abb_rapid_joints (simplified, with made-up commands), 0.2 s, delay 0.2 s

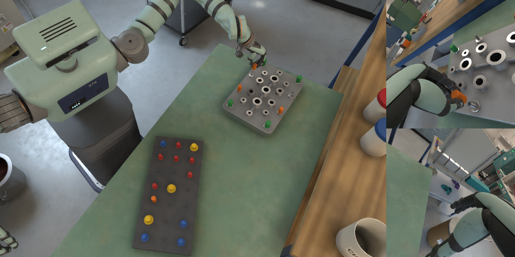R joints 155 95 -93 103 -123 116 -169, 508 -324 335, 0 0 -100, 98 -21 0, 81, tips 13 -10 103, 18 89 104, 3 90 105. L joints 89 128 -78 112 97 -75 91, 441 590 101, 0 0 -100, -58 -81 0, 4, tips 14 -30 104, 20 -51 106, 5 -41 102. Torso joints 101. Base. Camera 845 -125 908, -37 35 -86, 68 74 1
T_ROB_R: MoveAbsJ [155.5,94.8,-93.3,103.1,-123.0,116.4,-169.2], v10, fine, tool0;
T_ROB_R: g_MoveTo 80.6;
T_ROB_R: Set_thumb [12.7,-10.3,103.3];
T_ROB_R: Set_index [17.8,89.0,104.3];
T_ROB_R: Set_middle [3.4,89.6,105.3];
T_ROB_L: MoveAbsJ [89.3,128.4,-78.2,111.5,96.7,-74.6,90.5], v10, fine, tool0;
T_ROB_L: g_MoveTo 3.9;
T_ROB_L: Set_thumb [14.1,-29.7,104.4];
T_ROB_L: Set_index [20.4,-50.8,106.0];
T_ROB_L: Set_middle [5.0,-41.5,102.5];
Set_torso [101.0];
Set_base [0.0,0.0,0.0];

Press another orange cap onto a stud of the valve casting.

T_ROB_R: Set_thumb [12.6,-10.3,103.3];
T_ROB_L: MoveAbsJ [89.3,128.4,-78.2,111.6,96.5,-74.6,90.6], v10, fine, tool0;
T_ROB_L: g_MoveTo 0.0;
T_ROB_L: Set_thumb [16.1,-43.7,99.4];
T_ROB_L: Set_index [17.7,-37.1,101.4];
T_ROB_L: Set_middle [5.0,-39.5,100.5];
Set_base [0.1,0.1,0.0];
